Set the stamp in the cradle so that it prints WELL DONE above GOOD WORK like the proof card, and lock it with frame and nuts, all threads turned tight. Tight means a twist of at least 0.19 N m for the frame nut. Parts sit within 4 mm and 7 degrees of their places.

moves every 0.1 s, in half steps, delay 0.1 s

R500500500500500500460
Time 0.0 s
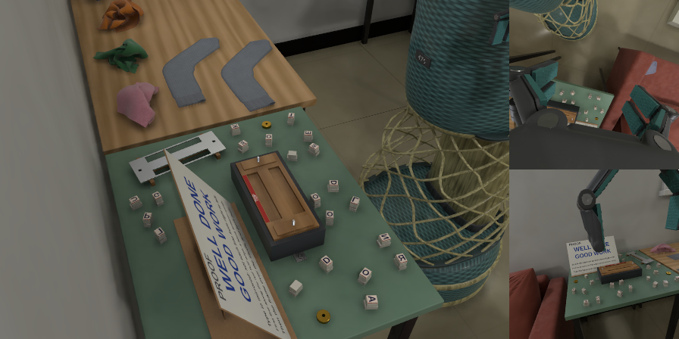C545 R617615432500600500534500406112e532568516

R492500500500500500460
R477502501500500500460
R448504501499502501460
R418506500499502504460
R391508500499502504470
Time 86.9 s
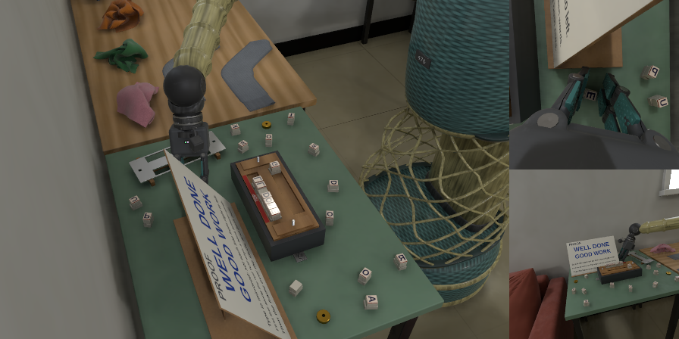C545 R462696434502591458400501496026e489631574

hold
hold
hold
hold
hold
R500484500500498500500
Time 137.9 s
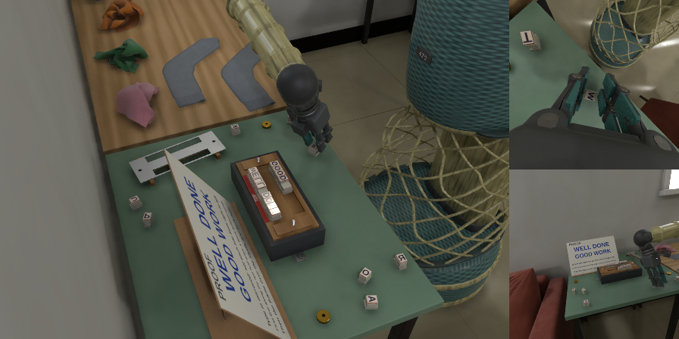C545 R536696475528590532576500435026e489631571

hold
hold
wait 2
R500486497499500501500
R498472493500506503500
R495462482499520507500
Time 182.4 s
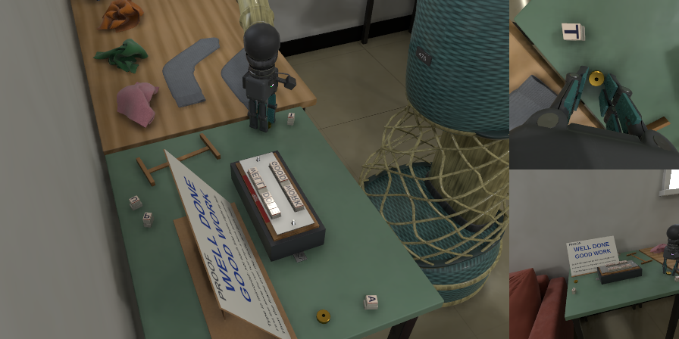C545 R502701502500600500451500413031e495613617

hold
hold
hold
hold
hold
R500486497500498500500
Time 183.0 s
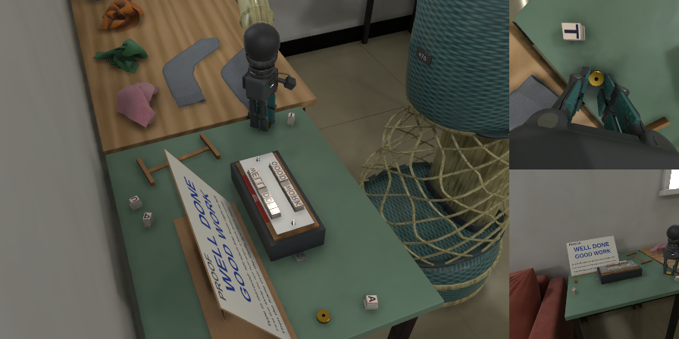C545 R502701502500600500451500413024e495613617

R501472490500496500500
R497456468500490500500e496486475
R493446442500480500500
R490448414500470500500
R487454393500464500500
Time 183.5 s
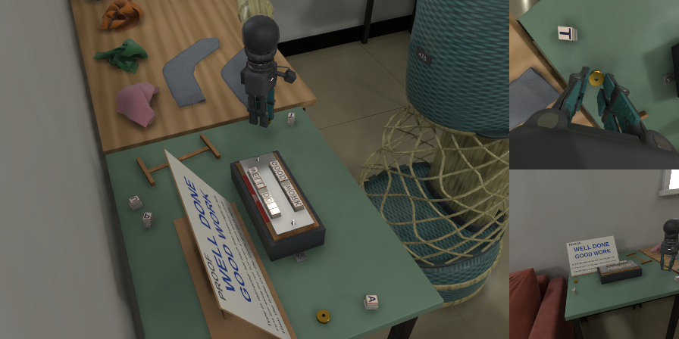C545 R501693495500600500459500409024e494610612

R487458384500460500500
R487458384499460501500e492492394
R487462393499464501500e496496401
R489470400499466501500e501496405
R491484415499470501500e501504422
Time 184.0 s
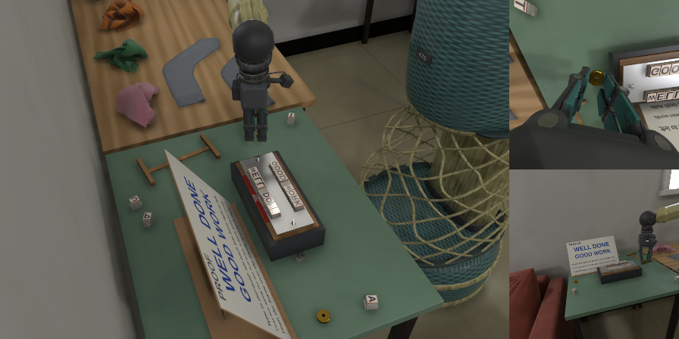C545 R497681465501600501494501400024e492606583

R493496434499476501500
R494508462499486501500
R497514483499494501500
R498510496
R500504500
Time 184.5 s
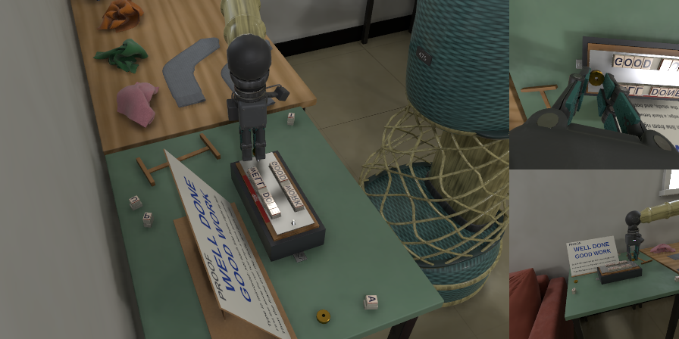C545 R495680449500600500513500401024e492607568

hold
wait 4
R500502500
R501504501
R501506501
R500506500
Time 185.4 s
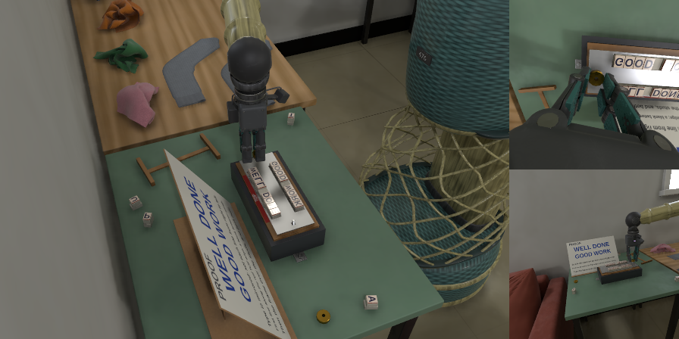C545 R495681449500600500513500401024e492608568

R500506500
R500508500
R500508500
R500508500
hold
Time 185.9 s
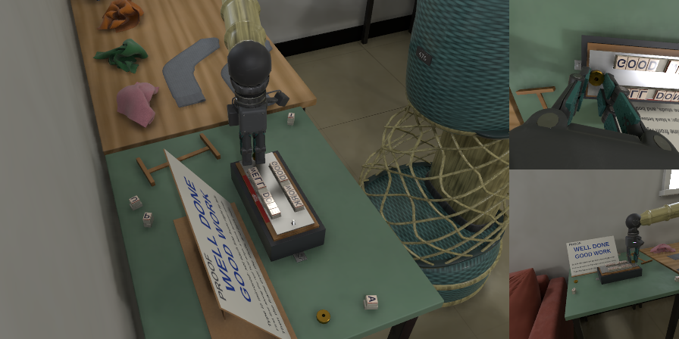C545 R495683449500600500513500401024e492609568

hold
R500500503500526500504
R502500507500556500500
R503500508500580500500
R503500508500594500500
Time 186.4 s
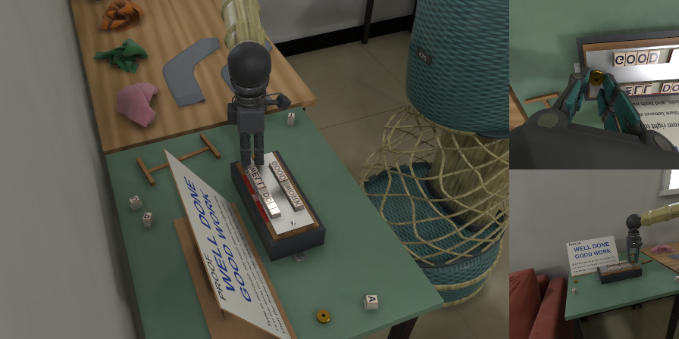C545 R495684450500600500492500400024e492608568

R506500508500598500500e504482504
R507500507500600500500e504484504
R507500507500600500500
R509500505500600500500
R510500504500600500500
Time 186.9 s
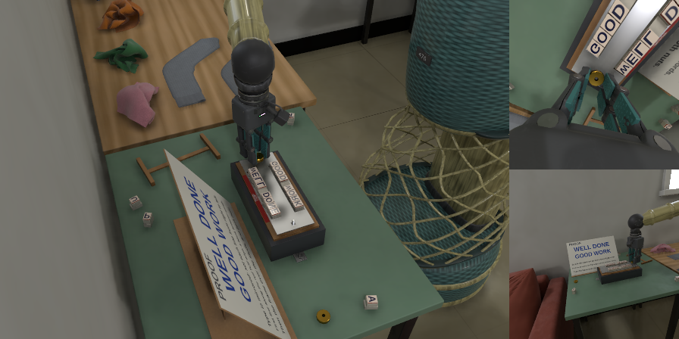C545 R497684452500600500415500448024e494602570

R510500501499600499500
R510500498500600497500
R510500495501600499500
R510500495500600500500
R508502494500590500500
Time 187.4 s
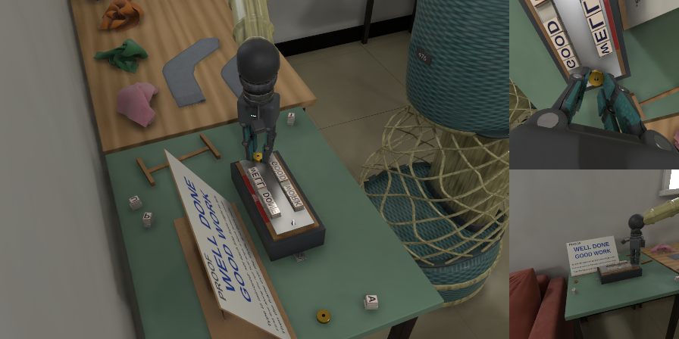C545 R500684452500600500408500540024e497593568

R506502497500570500500e507484490
R503502497500546500500
R501500499500522500500
R499502501500494500510
R497502503500462500505
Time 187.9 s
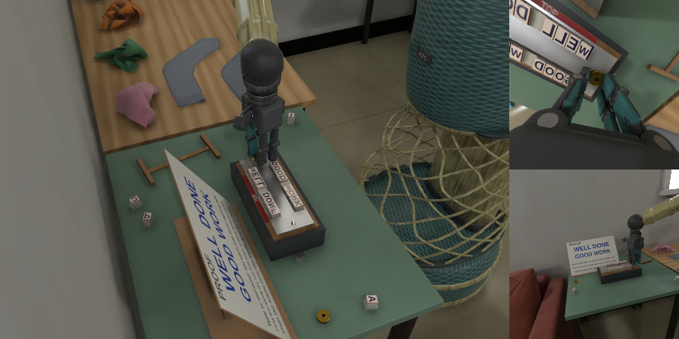C545 R501684451500600500444500583024e499589565

R496500504500434500500
R493498505500412500500
R490498505500402500500
R490500502500400500500
R492500500500400500500
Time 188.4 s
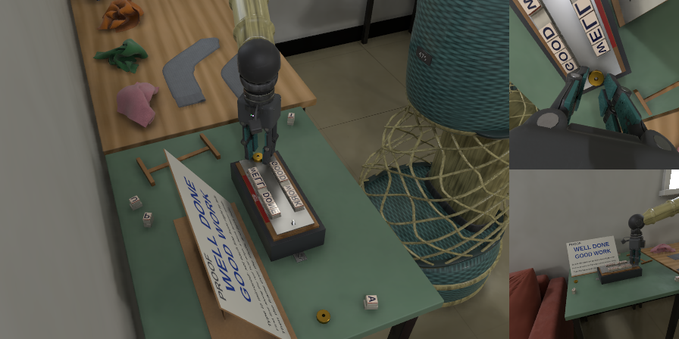C545 R499684453500600500405500532030e496595568

R490500499500400500500
R490500496500400500500
R491500495500400503500
R493500493500400503500
R494500492500400500500e493530499
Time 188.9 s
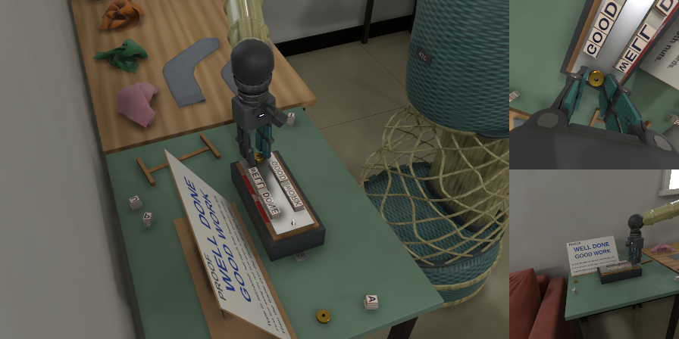C545 R497684452500600500414500448030e493602570

R495500490500400500500e493532496
R497500492501404501500
R500498492500420500500
R501500493500442500500
R500500497499468501500
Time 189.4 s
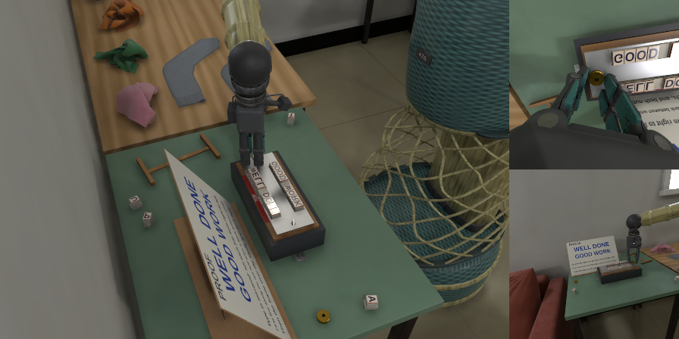C545 R495684450500600500497500400030e492609568

R501500499500490500489
R501500501500522500500
R500500506500554500500
R500500508500578500500
R503500508500594500493
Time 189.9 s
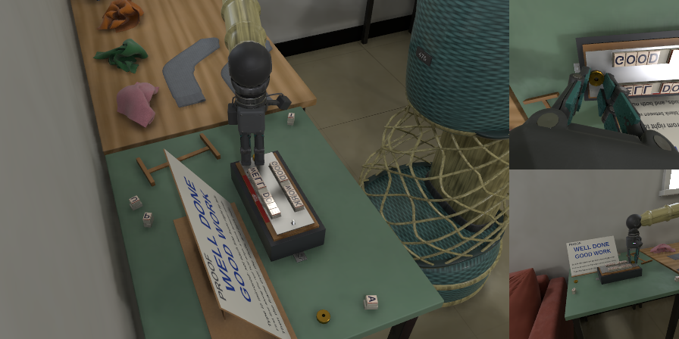C545 R495684450500600500492500400024e492608569

R505500510500600500504e504480504
R506500508501600499500e504482504
R507500507501600499500e506478503
R510500504500600500500e507474501
R510500504500600500500e507476498
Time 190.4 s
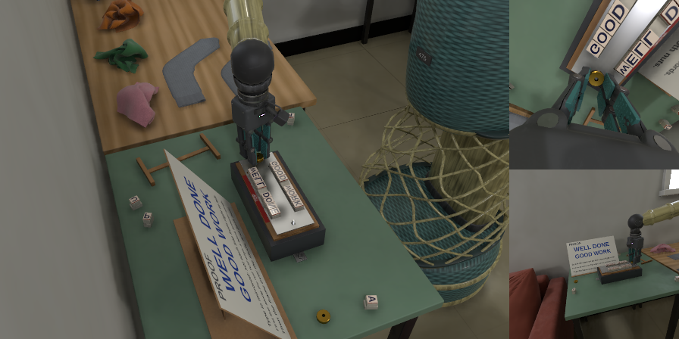C545 R497684452500600500415500448024e493602570

R510500501500600497500e508474497
R511500500499600499500e510472493
R511500497500600500500
R510500495501600499500
R508500494501590499500
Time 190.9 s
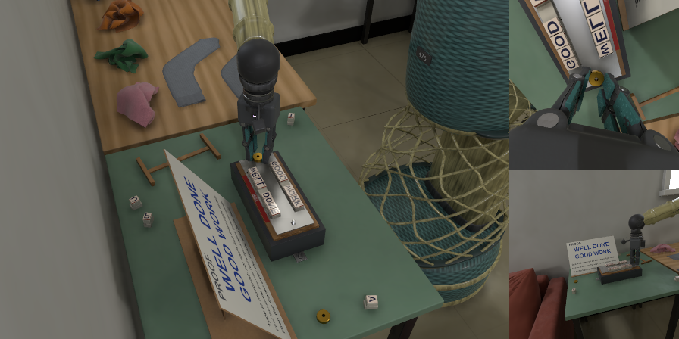C545 R500684452500600500408500540024e496595568

R507500495500570500500
R503500497500546500500
R501500499500522500500
R500500500500508500500
hold
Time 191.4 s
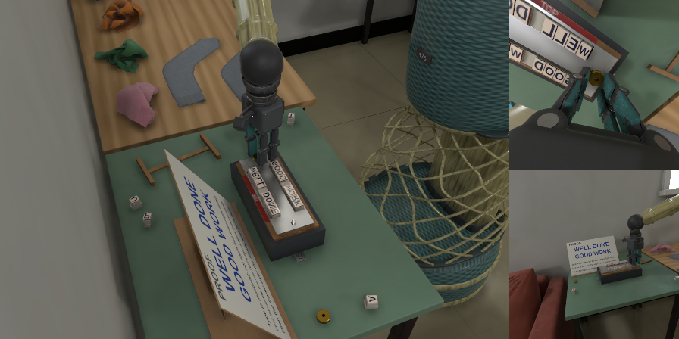C545 R501684451500600500444500583024e498589565

hold
R497500503500472500510
R496500504500444500505
R493500505500422500500
R493500505500406500500
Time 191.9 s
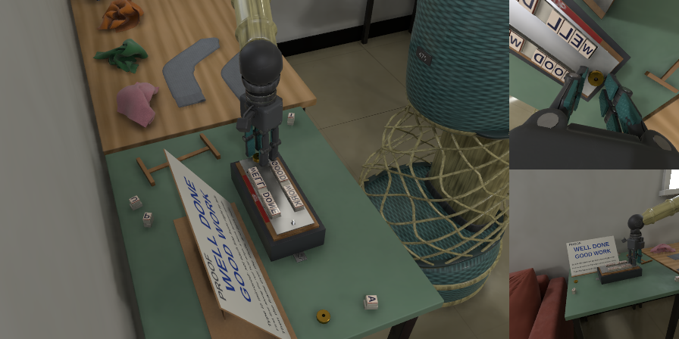C545 R500684452500600500429500570034e498591566

R492500503500400500500
R490500502499400501500
R490500499499400501500
R491500498500400500500
R490500496501400501500e490532502
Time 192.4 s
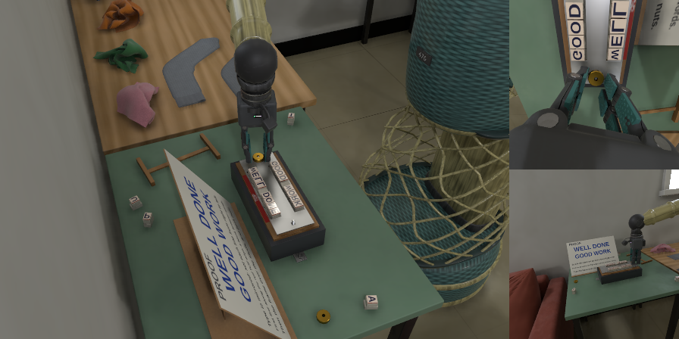C545 R498684453500600500400500494030e494599570

R493500493501400501500
R493500493501400501500
R495500490500400500500
R497500489500400500500
R498500490499410501500
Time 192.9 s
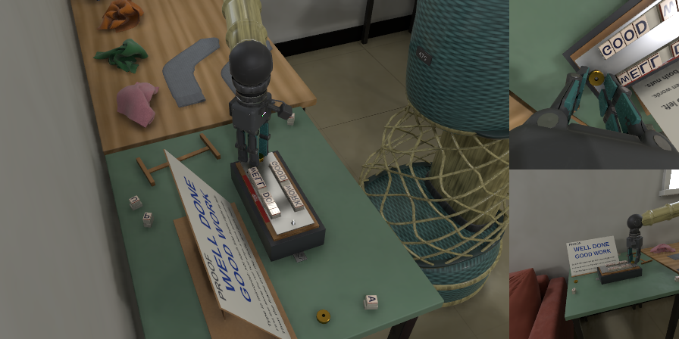C545 R496684451500600500448500414030e492606569

R501500493499430501500
R500500497500456500500
R500498497500478500500
R500498500500506500489
R502500504500540500500e500498503
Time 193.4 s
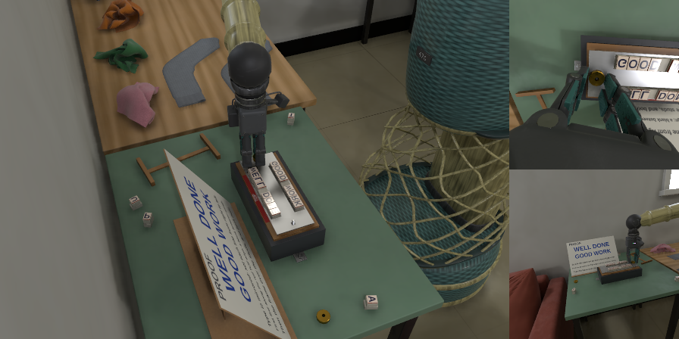C545 R495684449500600500512500401030e492609568

R502500507500568500500
R503500508500586500500
R505500510500596500500
R506500508501600499493
R507500507501600499504
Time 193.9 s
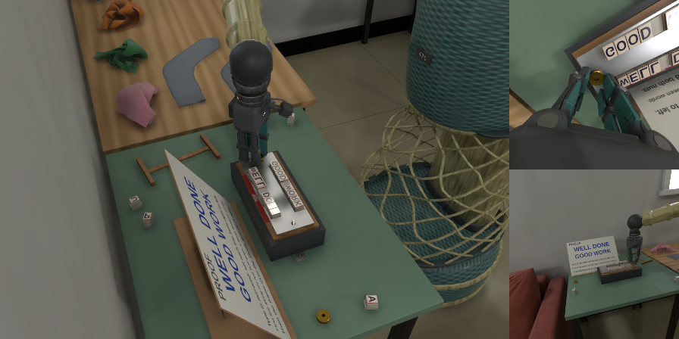C545 R496684451500600500449499414024e493605570

R509500505500600500500e506480503
R510500504500600500500
R510500501499600499500
R511500500499600499500
R510500498500602497500
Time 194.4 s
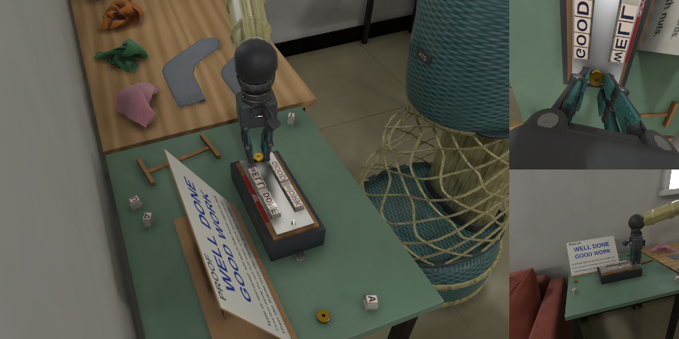C545 R498684453499600500401499483024e495599569

R510500495500602497500
R508500494500596500500
R507500495500578500500
R504500496500558500500
R501500499500534500500
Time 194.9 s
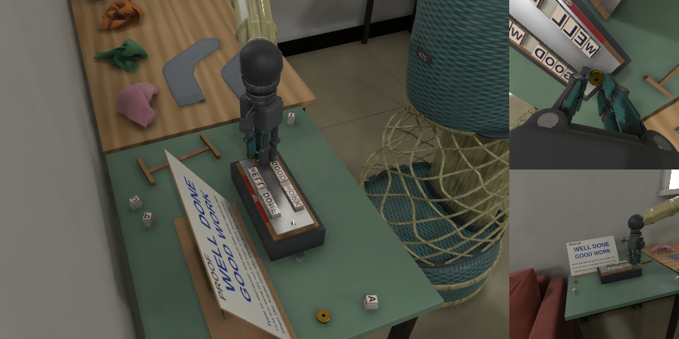C545 R501684452500600500432500573024e498590566

R500500500500510500510
R497500503500478500505e493516507
R496500504500448500500
R493500505500422500500
R493498505500406500500
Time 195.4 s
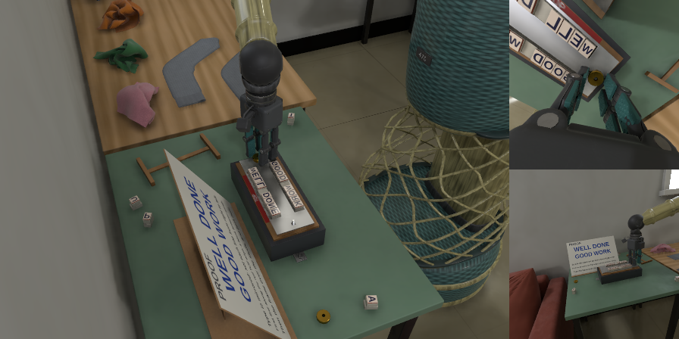C545 R501684452500600500434500575029e497592567

R492500503500400500500
R490500502500400500500
R490500499501400501500
R491500498500400503500
R491500495500400500500
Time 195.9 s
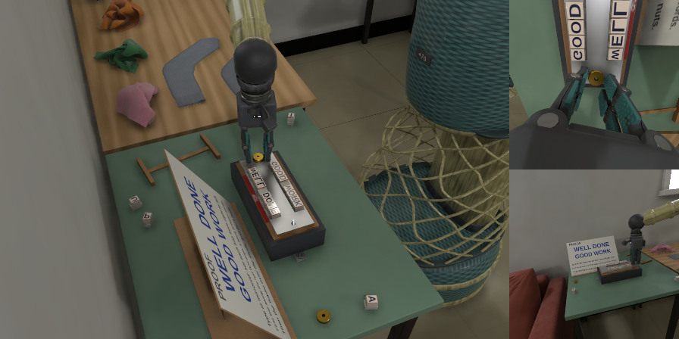C545 R498684453500600500401500484030e494599569

R491500495500400500500
R493500493500400500500
R495500490500400500500
R498500490500400503500e493530496
R498500490500412503500e494526495
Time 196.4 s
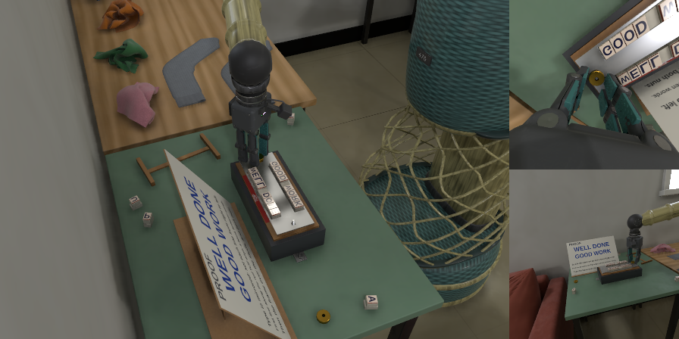C545 R496684451500600500457500410030e492606569

R498502493500430500500e497514494
R500500494500454500500
R501498499500478500500
R500500500500492500500
R500500500
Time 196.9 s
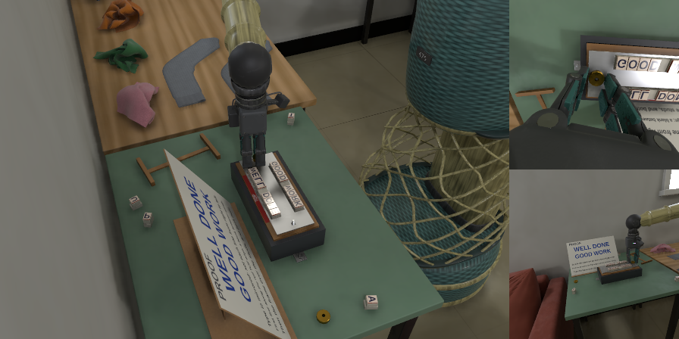C545 R495684449500600500512500401030e492610568

hold
hold
R500500503500528500489
R500500506500558500500
R503498508500578500500
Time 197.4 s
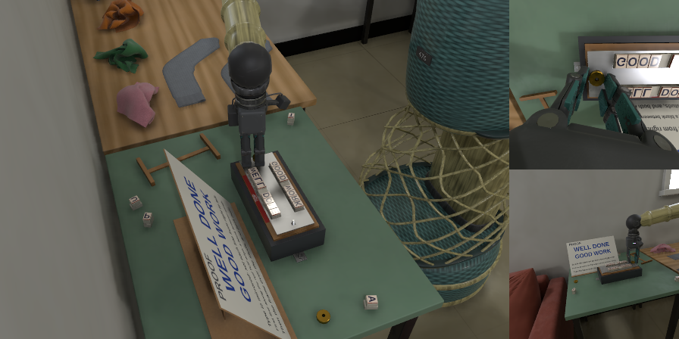C545 R495684450500600500498500400026e492610568

R503498508500592500500
R506498508500600500500e504482504
R507498507500602500493
R507498507499600499504
R509498505499600499500
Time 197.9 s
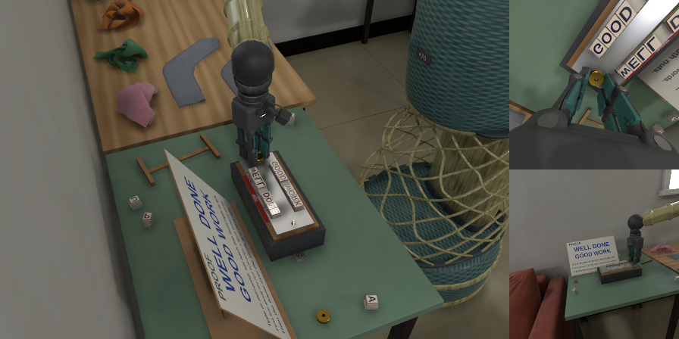C545 R496684452499600500426500432025e493604570

R510498504501600499500
R510498501501600499500
R511500500499600499500
R510500498499600499500e508476494
R510500495500600500500e510476490
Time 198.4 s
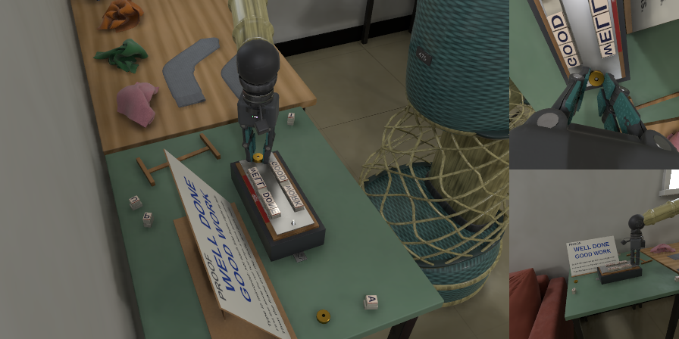C545 R499684453500600500405500531025e495596569

R507500495501590499500
R504500496499570499500
R503500497500546500500
R501500499500524500500
R499500501500494500510
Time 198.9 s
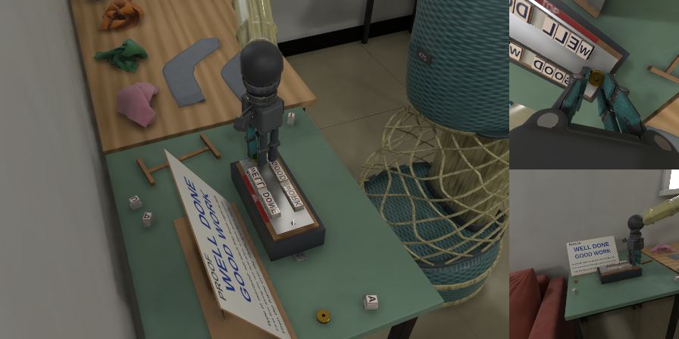C545 R501684451500600500444500583025e498590566

R497498503500460500505
R496498504500434500500
R493500505500414500500
R493502505500402500500
R490500502500400500500
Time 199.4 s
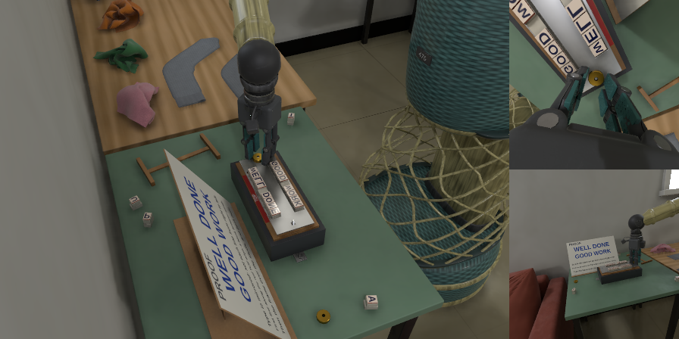C545 R500684452500600500413500550030e496594568

R490498502500400503500
R490500499500400503500
R491500498500400500500
R491500495500400500500e490534502
R491500492501400501500
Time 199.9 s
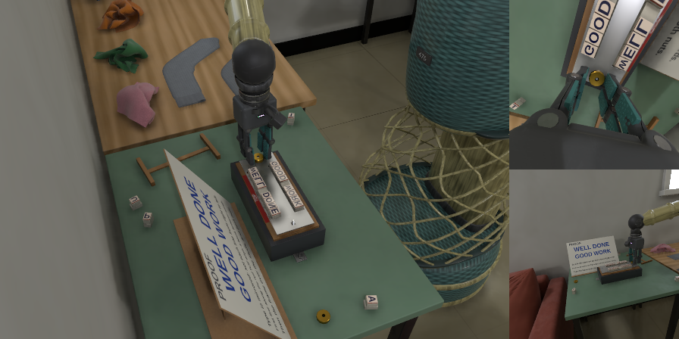C545 R497684452500600500410500457030e494602570

R494500492501400501500
R497500492500400500500
R498500490500404500500
R498500490500420500500
R500500492500442500500
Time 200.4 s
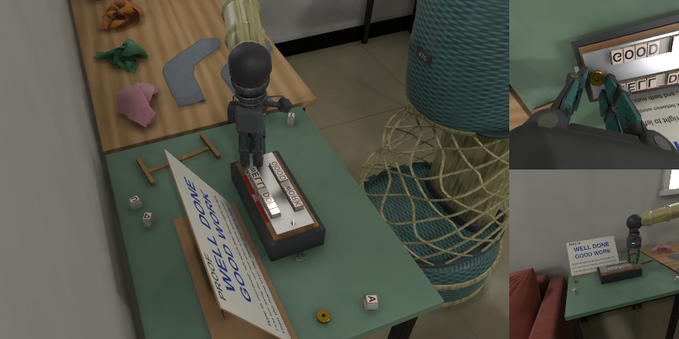C545 R495684450500600500490500400030e492608569

R500498497499466501500
R501500501499490501489
R500500503500524500500
R502500504500554500500
R502500507500578500500e502490504
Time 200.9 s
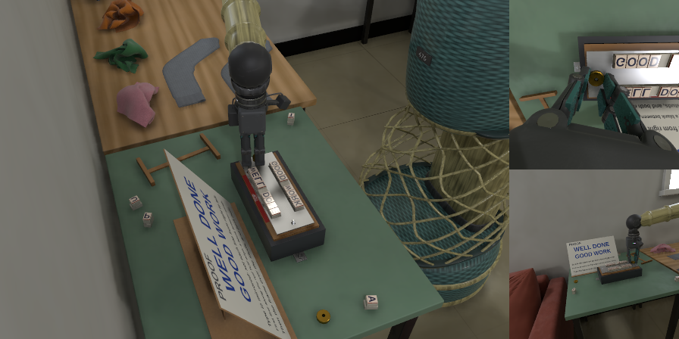C545 R495684450500600500498500400025e492609568

R503500508501594499500
R505500510501600499493
R506500508500600500504
R507500507500600500500
R509500505501600499500
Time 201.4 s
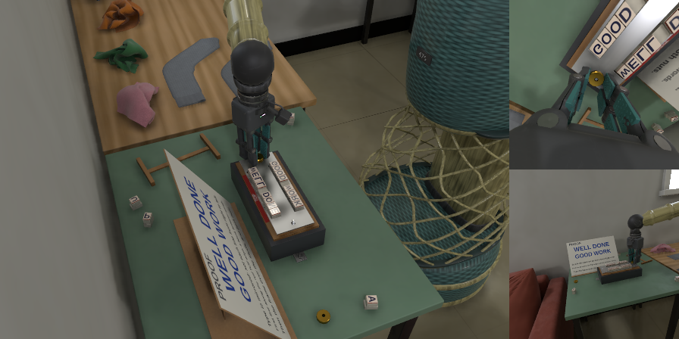C545 R497684452500600500420500440024e493604570

R510500504501600499500e507478498
R510500501500600500500e507480498
R511500500499600499500
R511500497499600499500
R510500495501600499500
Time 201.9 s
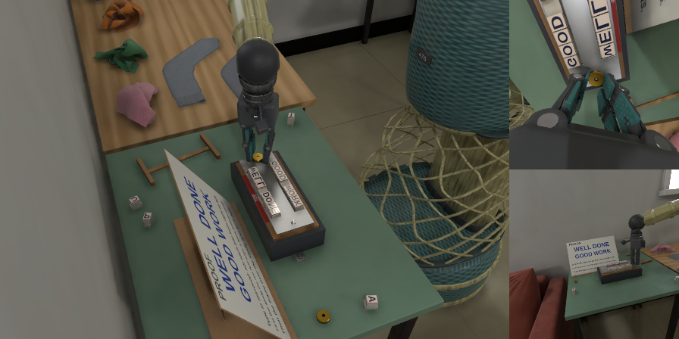C545 R499684453500600500405500531024e495597569

R508500497501590499500
R507500495500570500500
R504500498500546500500
R501500499500522500500
R500500500500508500500
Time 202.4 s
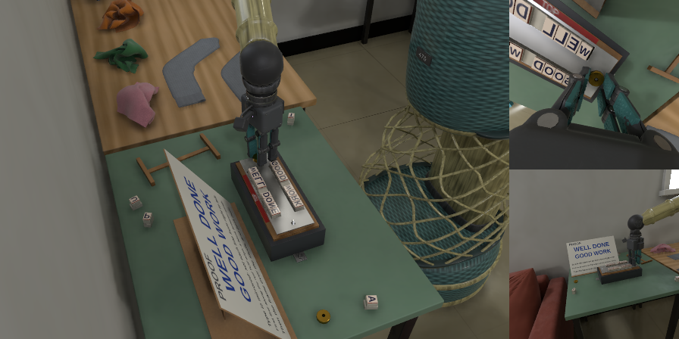C545 R501684451500600500444500583024e498590566

hold
hold
R499500501500472500510
R496500504500442500505
R493500505500422500500
